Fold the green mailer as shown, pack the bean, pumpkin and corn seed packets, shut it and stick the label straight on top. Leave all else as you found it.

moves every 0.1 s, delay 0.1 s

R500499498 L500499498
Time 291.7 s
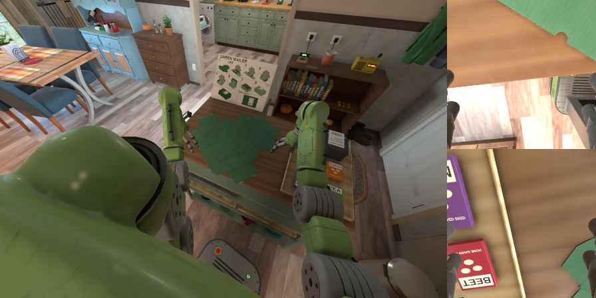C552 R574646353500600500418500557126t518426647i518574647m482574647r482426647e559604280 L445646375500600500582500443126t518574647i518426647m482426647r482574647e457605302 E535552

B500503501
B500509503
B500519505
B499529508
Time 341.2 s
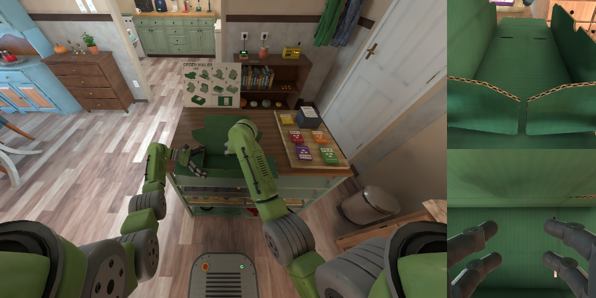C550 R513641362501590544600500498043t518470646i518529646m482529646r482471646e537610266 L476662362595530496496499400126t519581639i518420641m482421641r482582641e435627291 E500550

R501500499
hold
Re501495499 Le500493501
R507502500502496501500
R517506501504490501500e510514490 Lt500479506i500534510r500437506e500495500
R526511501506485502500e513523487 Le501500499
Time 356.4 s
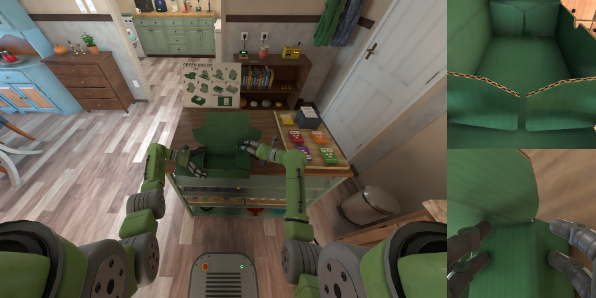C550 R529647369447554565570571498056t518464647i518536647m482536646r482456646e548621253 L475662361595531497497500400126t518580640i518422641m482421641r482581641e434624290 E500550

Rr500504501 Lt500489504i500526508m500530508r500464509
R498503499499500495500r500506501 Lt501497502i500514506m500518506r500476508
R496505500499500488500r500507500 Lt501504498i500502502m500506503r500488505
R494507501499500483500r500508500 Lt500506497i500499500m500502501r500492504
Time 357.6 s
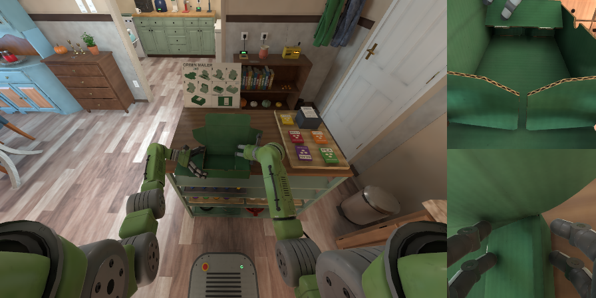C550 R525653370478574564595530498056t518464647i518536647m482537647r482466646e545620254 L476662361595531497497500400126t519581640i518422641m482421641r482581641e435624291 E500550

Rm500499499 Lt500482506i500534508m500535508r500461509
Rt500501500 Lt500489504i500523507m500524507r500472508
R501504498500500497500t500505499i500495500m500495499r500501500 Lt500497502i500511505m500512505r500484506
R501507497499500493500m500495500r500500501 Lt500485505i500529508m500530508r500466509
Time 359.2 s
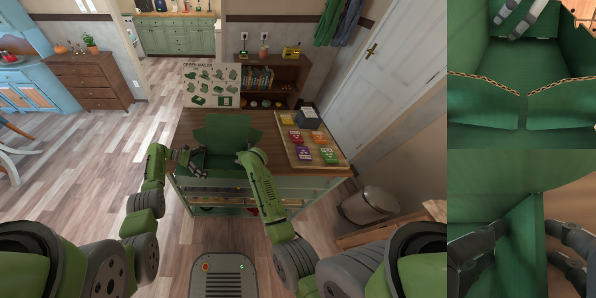C550 R526661367503577563600499497030t519481647i518526646m482534646r482464647e543622253 L476662361595531497497500400126t519581640i518422641m482421641r482582640e435624291 E500550

R504503498t500529482i500455473m500459478r500542479 Lt500494503i500516506m500516506r500478508
R500501498500500502500t500524486i500457472m500466480r500523489 Lt500499501i500506503m500506503r500487506
R500500498t500524486i500459474m500469482r500518493 Lt500502499i500501501m500501500r500491504
R501500498499500502500m500469483r500518494 Lt500490504i500517506m500518506r500473509
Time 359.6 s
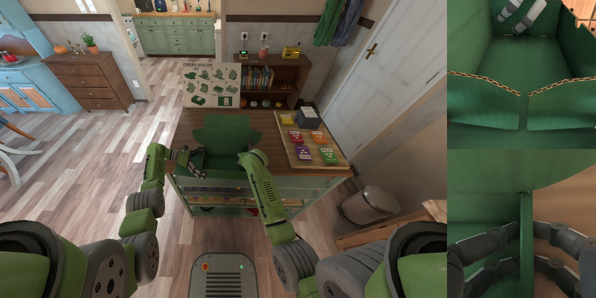C550 R528662367504577563600497497002t519495640i518513642m482512640r482493638e543622252 L475662361595531496496500400126t519584639i518421641m482421642r482584640e434623291 E500550

R502501499499500502500r500518492 Lt500475508i500540509m500540508r500451510
R502501499500500502500t500526484m500469481r500519491 Lt500469509i500552507m500552507r500440508
R502501499500500503500 Lt500470508r500440507
R502501499500500505500 Lt500470508m500551506r500440507
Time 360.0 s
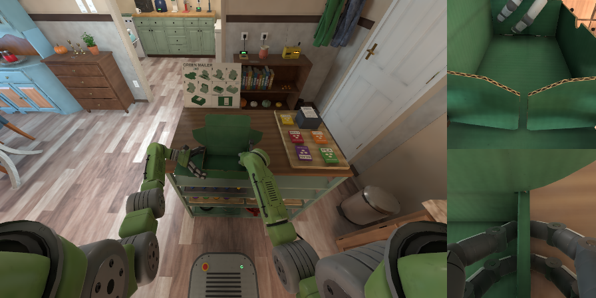C550 R529662367503578563600499497002t519493642i518512643m482511642r482492640e543622252 L475662361595531496496500400126t519582640i518422641m482421642r482582640e434623291 E500550

R502501499
Lr500440507
Rt500527482m500469479r500518491 Lt500474507i500545507m500546507r500446508
R501501499 Lt500480506i500536508m500537507r500455509
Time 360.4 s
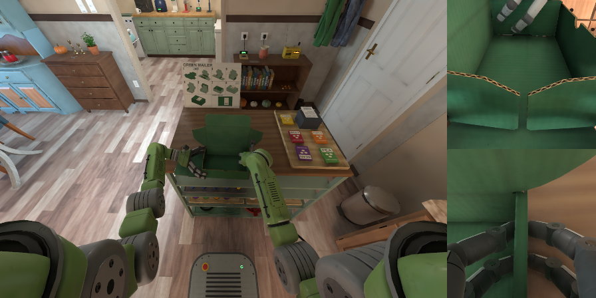C550 R529661367500577563600503498002t518493643i518511643m482511642r482492640e544622252 L475662361595531496496500400126t519582640i518422641m482421642r482582640e434623291 E500550

Rt500526483i500463474m500470480r500517492 Lt500487505i500525507m500526507r500466509
Rt500513493i500480490m500484492r500509497 Lt500494503i500513505m500514505r500477508
Rt500501500i500499500m500499500r500501500 Lt500498501i500506503m500506503r500484507
R500501499t500501500i500499500m500499500 Lt500495503i500510505m500511504r500479508
R500501499500501500500 Lt500482506i500532508m500532507r500458509
R500499500504501499500t500502499 Lt500470508i500551507m500551506r500440507
R501494501509501500500 Lt500470508i500551507m500551507r500439507
R501489501514500501500i500496499 Lt500470508m500551506r500439507
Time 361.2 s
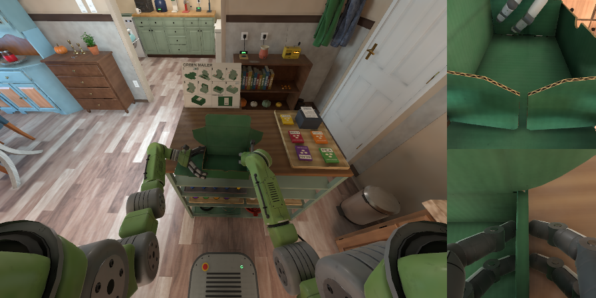C550 R529661367501576565600502497006t518491644i518513645m482513643r482491641e544622251 L475662361595531496496500400126t519582640i518422641m482421642r482582640e434623291 E500550

R501486501516500501500i500495498m500496498r500502499
R500485501517501501500t500504498m500495498
R500485502517501500500i500495498m500494498r500503499 Lt500475507i500544508m500545507r500446508
R500486502517501500500t500505498 Lt500481506i500536508m500537508r500455509
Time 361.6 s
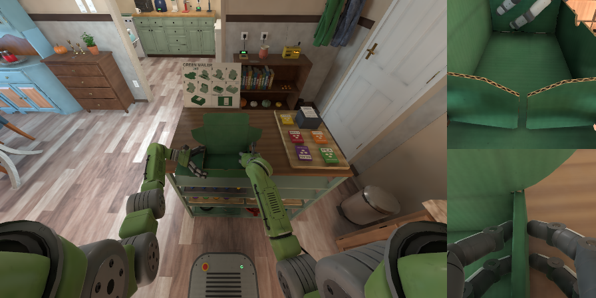C550 R529657368501562578600503497006t518490644i518512644m482514643r482491641e545625244 L475662361595530497497501400126t519581640i518422641m482421641r482581641e434624291 E500550

R501487502517501500500t500506497m500493497r500503499 Lt500487505i500525508m500526507r500465509
R501489501514500501500t501507497i500496498m500492497 Lt500476507i500543508m500544507r500448508
Rt501508496i500496498 Lt500474507i500546508m500546507r500446508
Rm500491497r500504498 Li500548507m500548507r500444507
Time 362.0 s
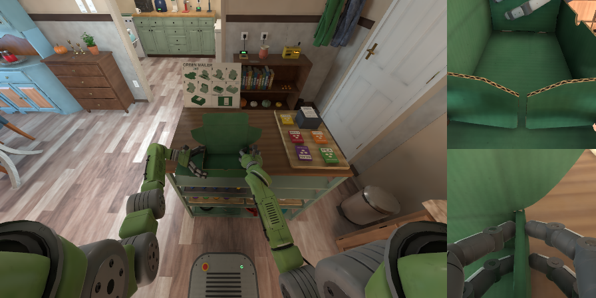C550 R529652369501545589600504497005t518490645i518511644m482513643r482491641e546628238 L476662361595530497497502400126t518581640i518421641m482420641r482581641e434624290 E500550

Rt501509495i500496498 Lt500472507i500551507m500552506r500441506
Rt501505498i500502501m500496500r500499501 Lt500473508i500549508m500550507r500443507
Rt500510495i500486494m500486495r500509498 Lt500487505i500523507m500524507r500473508
Rt500522488i500470483m500470484r500525487 Lt500500499i500500501m500499500r500501500
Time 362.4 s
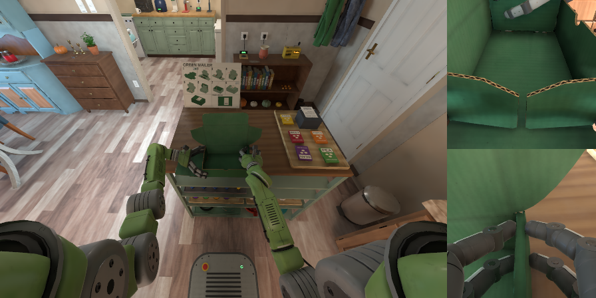C550 R529651369501544590600504497006t519490644i518512644m482514644r482490642e546628238 L476662361595530498497502400126t518581640i518421641m482420641r482581641e434624290 E500550

Rt500530481i500460471m500460472r500536475 Lt500501499i500499500m500499499r500501499
Ri500463473m500461473 Lt500502499i500499501m500499499r500501499
Rm500462474r500534476 Lt500502499i500500501m500499499r500501499
Ri500464474 Lt500503498i500499501m500498498r500503498
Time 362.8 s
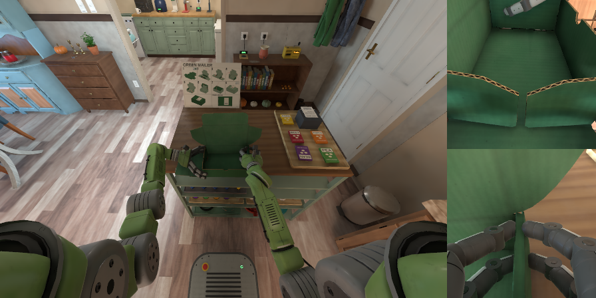C550 R529651369501543590600504497002t518490644i518508643m482511643r482493641e546628238 L475662361595531497497501400126t518583639i518416640m482417640r482583640e434624290 E500550

Lt500506496i500496499m500489494r500511494
Lt500505498i500494497m500488494
Li500492495m500491496r500507497
Lt500501501i500495496m500498499r500501499
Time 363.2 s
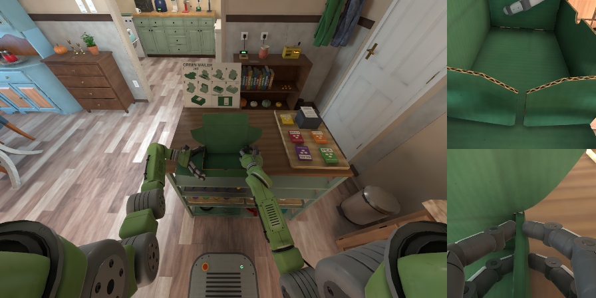C550 R529651369501543590600504497002t518490644i518508643m482511643r482493642e547629238 L475663361595531497497500400126t518589636i518411638m482407634r482593635e434624290 E500550

R500500499500501495500 Li500499499m500502501r500497501
R498501499500500488500 Li500502501m500504502r500496502
R496501499500500482500t500526484i500466478m500466478r500531479 Lm500504502
R497501499500500480500t500526483i500463474m500465476r500534476 Li500502501m500503502
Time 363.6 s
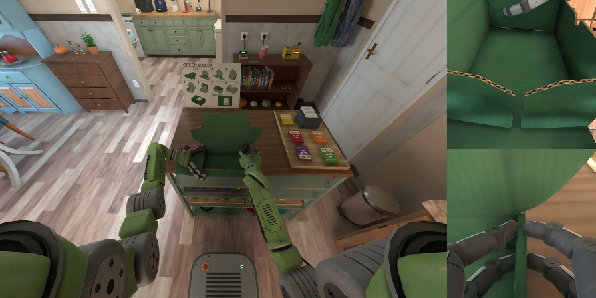C550 R528651369505542590600494497002t519492644i518510643m482510643r482491642e546629238 L476662361595531497497500400126t518589636i518409636m482408635r482591636e434624291 E500550

R497501499500501479500t499526483i500460471m500465475r500538473
R496501499500500479500i500458470
R497502499500500483500t499523484i500458470r500539473
Rt500520486i500455466
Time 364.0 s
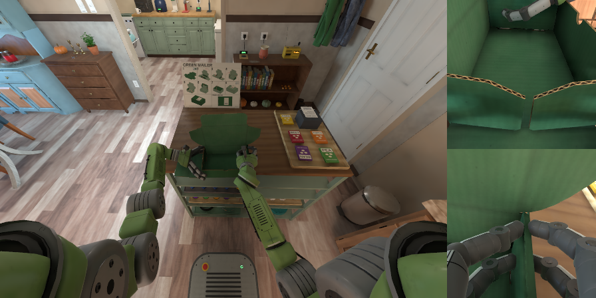C550 R527651370516540590595468497001t519497642i518514645m482508644r482489643e546630241 L475663361595531497497500400126t518590636i518410636m482410637r482590636e434624291 E500550

Rt500518488i500455466m500466473
Rt500517489i500456468
Rt500516489r500540472
R500500498500499497500i500456467
R500502499t500514491i500459471m500469477r500537475e500495500 Le499493503
R500507499t500509495i500464478m500474483r500532481
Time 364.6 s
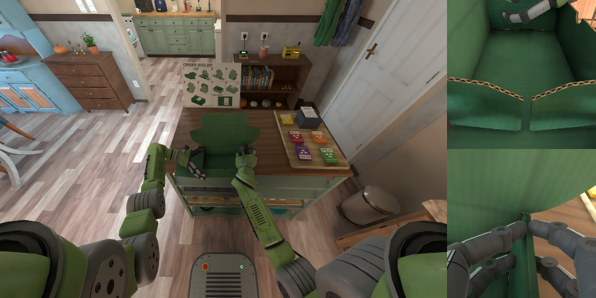C550 R527651370518540590594465497000t519498642i518514645m482508643r482488643e545630242 L475662361595531497497500400126t518590636i518410636m482410637r482590636e434624291 E500550

R501512498t500505497i500468481m500479486r500528484
R501514498t500503499i500471484m500482489r500525487
R500512499t500501500i500473486m500485491r500524489
R500511499t499499501i500475487m500487493r500523490
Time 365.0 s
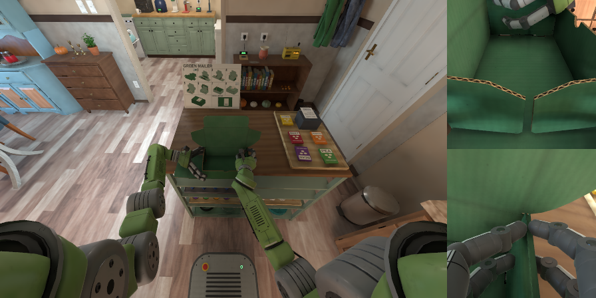C550 R527656370518540590594465497000t519498642i518514646m482507643r482487643e545631242 L475664361595531497497500400126t518590636i518410636m482410637r482590636e434623291 E500550

R500514498t499498501i500476488m500488493r500521491
Rt500498501m500489494r500520491
Rt500504497i500478490r500517494
R501513498m500489494r500516495
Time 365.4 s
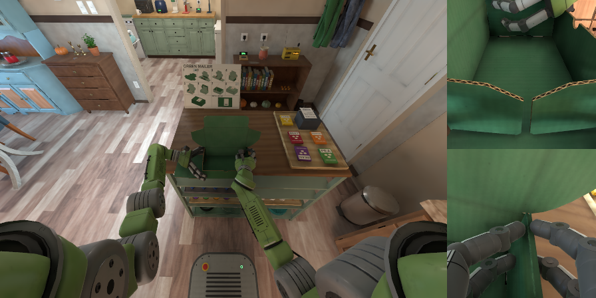C550 R527656371518538591594465496004t518496643i518516646m482509644r482487643e545632243 L475664362595531497497501400126t518590636i518410636m482410637r482590636e434623292 E500550

Ri500478490r500515495
Rt500506496i500472486m500483490r500521491
Rt500515489i500458473m500470479r500534479e500506499 Le500499500
Rt500518487i500454468m500465474r500539474
Rt500514491i500460476m500471481r500533481
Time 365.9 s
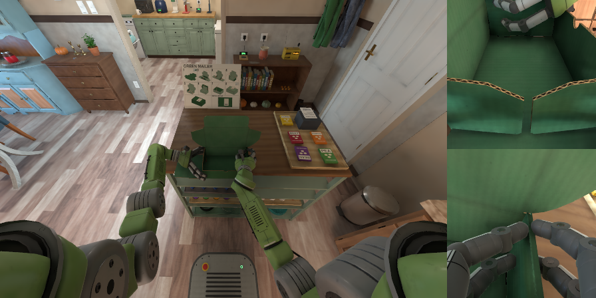C550 R527656371518538591593464496000t518500640i518517646m482509643r482488643e545632243 L476664362595531497497501400126t518590636i518410636m482410637r482590636e434623292 E500550

R501510498t500505498i500483494m500488495r500514495
R501507498t500498500i500500501m500501500r500499500
R501504498t500497500i500501500m500501500
R501501498i500501500m500502500r500497501
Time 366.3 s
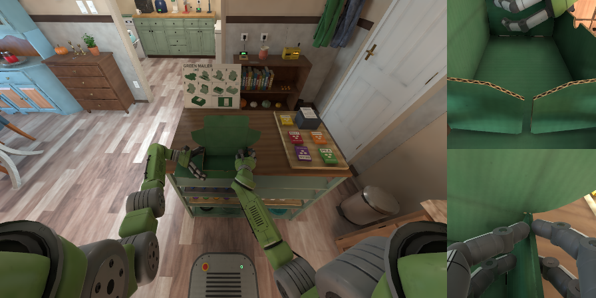C550 R527656370518539590593464497001t518500640i518518646m482509644r482488643e545632243 L476664362595531497497500400126t518590636i518410636m482410637r482590636e434623292 E500550

R501498498t500497501i500501500m500502500
R502493498500500501500t500493502i500503499m500505500r500495501
R505481499501500507500t500481505i500510500m500515502r500485502
R508469499501499514500t500475505i500517499m500521502r500476502 Lt500499501
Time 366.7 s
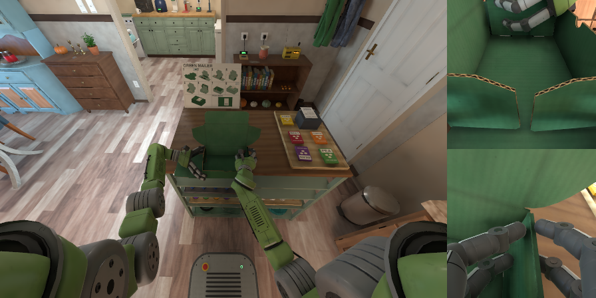C550 R527655369518540590593463497009t518496641i518521647m482513644r482483644e546632242 L476664361595531497497500400126t518590636i518410636m482410637r482590636e434623291 E500550

R508469497499494515500t500475504i500516500m500525502r500472501
R506477495497488512500t500484502i500508500m500519501r500478500
R504487495497481507500m500506500r500485499 Li500501501
R503492495497476504500t500497500i500499500m500498500r500493499
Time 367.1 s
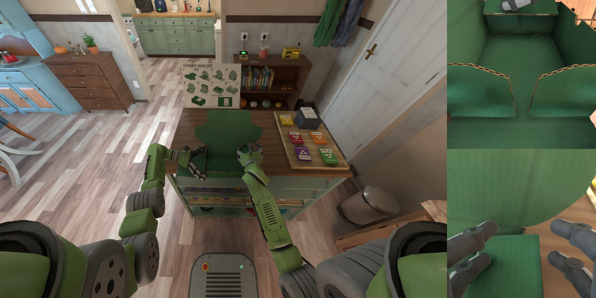C550 R529645369504543590598481505053t518468646i518537646m482538647r482455646e547628238 L476664361595531497497500400126t518590637i518410636m482410637r482590636e434623291 E500550

R502497494497472503500r500505500 Li500502501
R500497494496471502500t500499500r500511501
R499497494497471502500r500513501
R499497494497471502500r500510500 Li500502501
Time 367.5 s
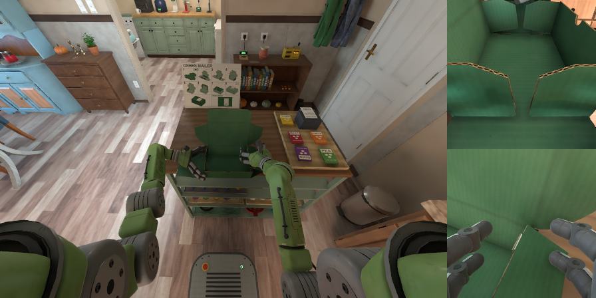C550 R529643367470547583591486540055t518465646i518536646m482537647r482454646e546625238 L476664361595531497497500400126t518590637i518410636m482410637r482590636e434623291 E500550

R500498494496470502500r500506500
R500498495496470501500 Li500502501
R499502497499499500500
L500500499
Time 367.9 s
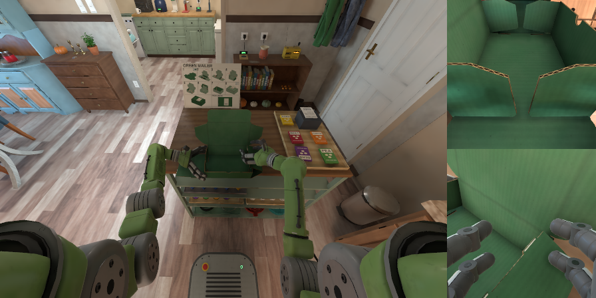C550 R527642365451547573579488560055t518464647i518536646m482536647r482463646e546625243 L475663361595531497497500400126t518590637i518410636m482410637r482590636e434623290 E500550

R501501498 Lt500498501
hold
R502500500
Li500502502
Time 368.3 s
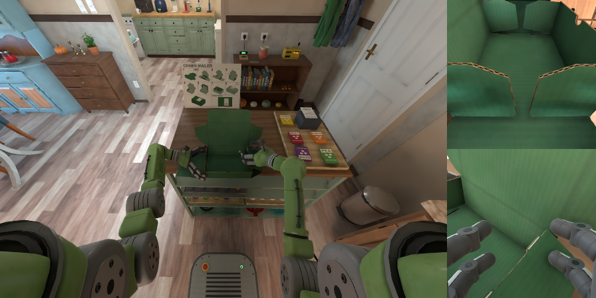C550 R527642364450548572578489561055t518464647i518536646m482536647r482464646e546625244 L476664361595531497497500400126t518590637i518410636m482410637r482590636e434623291 E500550

R501499500 L500499499
R499499501 L497499500i500503502 B499498500
R495499503 L494499502 B497495499
R492499504 L491499504 B495492499
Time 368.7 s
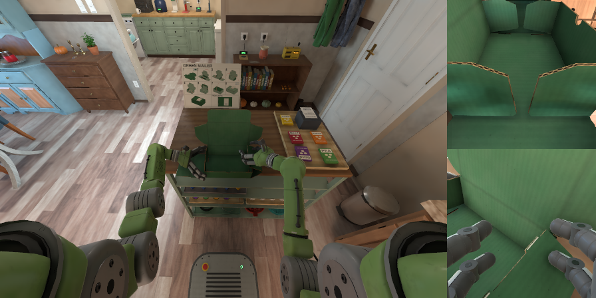C550 R526643365451548572578489561055t518464647i518536646m482536647r482464646e546625244 L475664361595531497497500400126t518590637i518410637m482410637r482590636e434623291 E500550

R490499505 L490499505 B493490498
R489500505 L489498505 B492488498
R489499506 L489499505 B492488498
R491499505 L491499505500499500500 B494490499
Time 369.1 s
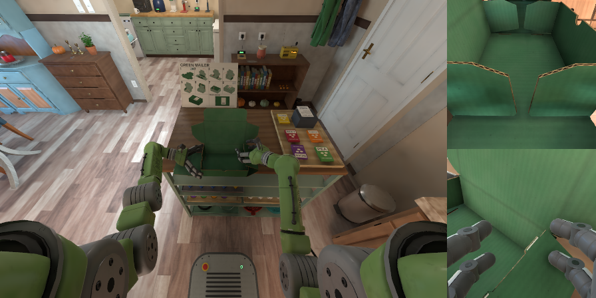C550 R522643368451548572578489561055t518464647i518536646m482536647r482464646e546625246 L470664364595531497497500400126t518590637i518411637m482410637r482590636e431620295 E500550

R492500504 L493499504i500502501 B496493499
R494500502 L494500502 B497496499
hold
hold
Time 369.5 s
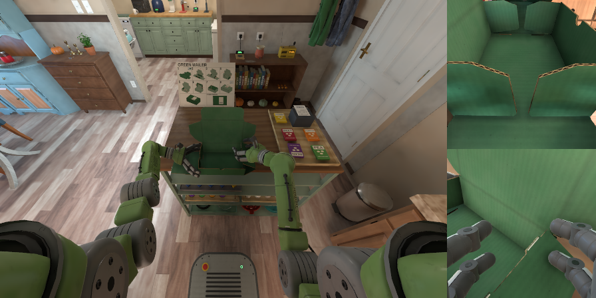C550 R519643369450548572578489561055t518464647i518536646m482536647r482464646e546625248 L467664366595531497497500400126t518590637i518411637m482410637r482590636e429618298 E500550

hold
R500499499
hold
hold
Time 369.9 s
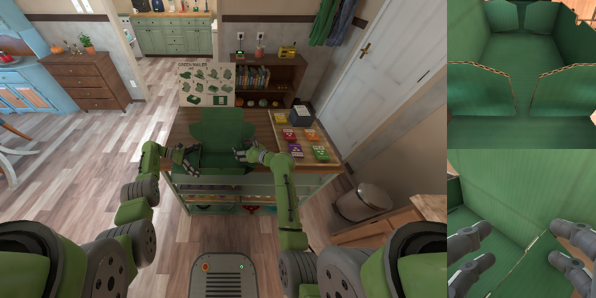C550 R519642369451548572578489561055t518464647i518536646m482536647r482464646e546625248 L467664366595531498497500400126t518589637i518411637m482410637r482590636e430618298 E500550

hold
hold
R507498500495502508500 Li500502500
R515498502490504516500
R521498504487505520500
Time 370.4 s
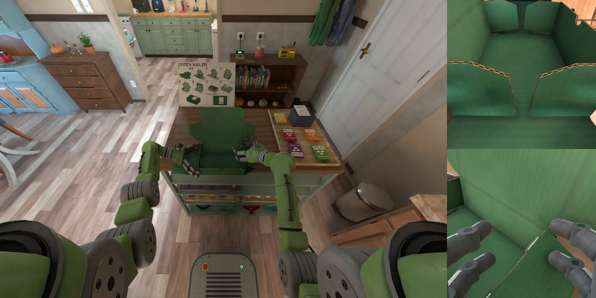C550 R519642369449548572579493561056t518464647i518536646m482536647r482464646e546625248 L467664366595531498497500400126t518589637i518411637m482410637r482590636e429618298 E500550

R523499504486506521500
R523499503485506522500 Li500501501
R523499503485506522500
R523498503485506522500
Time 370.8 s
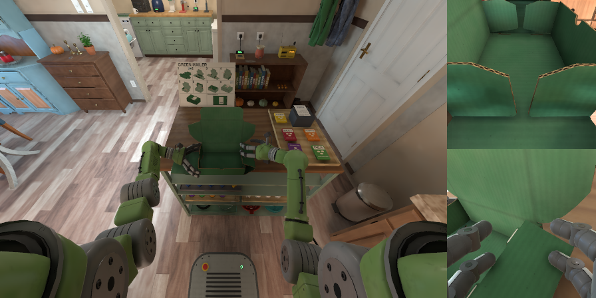C550 R528642371441545567581528552056t518464647i518536646m482536647r482464646e548623254 L467664366595531497497500400126t518589637i518411636m482410637r482590636e429618297 E500550

R523498503486506521500 Li500502502
R523499503486507521500
R523500503486507521500 L500499499i500502502
R522500503486506521500
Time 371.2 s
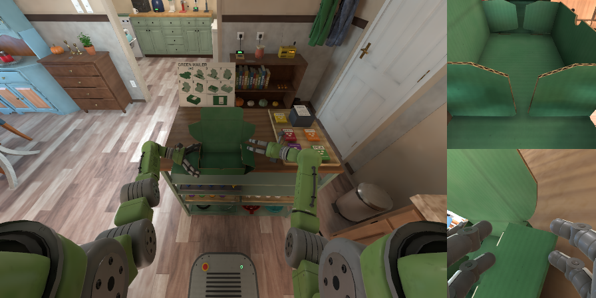C550 R537641373434539564570561536056t518464647i518536646m482536647r482464646e553621260 L467664366595531498497500400126t518589637i518410636m482410637r482590636e429618297 E500550

R522499503486506521500
R522499503485506522500
R520501503486506521500
R509508503488506518500
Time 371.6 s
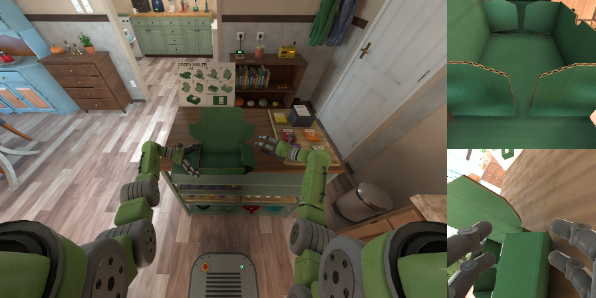C550 R546641374428531563550585515056t518464647i518536646m482536647r482464646e557619265 L467664366595531498497500400126t518589637i518410637m482410637r482590636e429618297 E500550

R496515502490505514500
R482521500494503508500
R474523499498501503500 L499499498
R471522499
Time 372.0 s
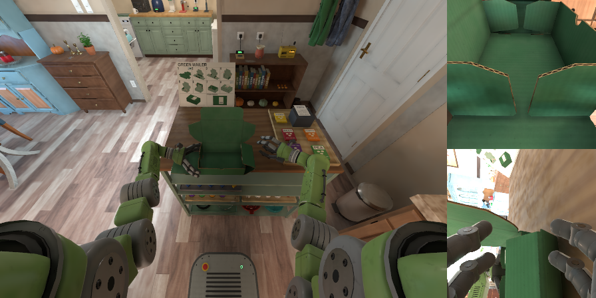C550 R545646375427524563531595500056t518464647i518536646m482536647r482464646e558620267 L467664366595531498497500400126t518589637i518410637m482410637r482590636e429618297 E500550

R474518499500500499500 L500499498
R478505499500500493500 L504498499500499500500i500503501
R481493498500500487500 L507497498
R482486498501500482500 L509496498500499500500
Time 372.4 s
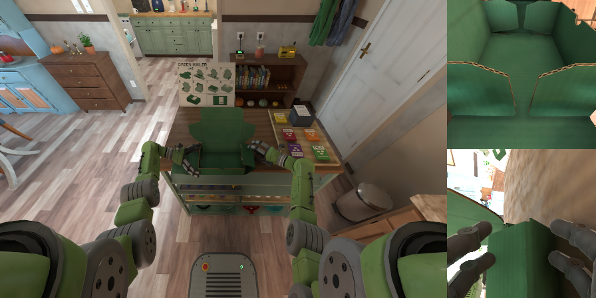C550 R535654376427527563534594499055t518464647i518536646m482536647r482464646e554622264 L467664365595531498498500400126t518589637i518411637m482410637r482590636e430619297 E500550

R483488498500500482500 L508497498
R489493499500500488500m500499500 L506498498500499500500i500502501
R496497500m500498500 L503499499
R500500500500500499500m500497500
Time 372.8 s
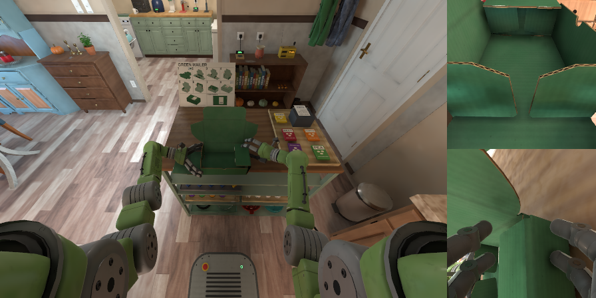C550 R529650376435542563554584500056t518464647i518536646m482538647r482464646e551619261 L470663365595531499499500400126t518590636i518411637m482410637r482590636e431620295 E500550

R500499499 Li500501501
Rm500496500
hold
hold
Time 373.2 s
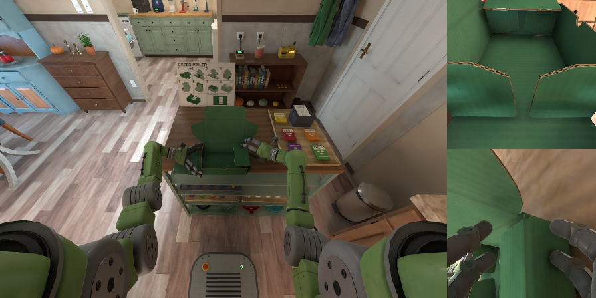C550 R528650376436543563555583499056t518464647i518536646m482538647r482464646e550619261 L470663365595531499499500400126t518590636i518411637m482410637r482590636e431620295 E500550

Rm500496499 Lt500497501
Rm500496499
R499499500500500498500m500495499
R495496500500500491500 Lt499500500
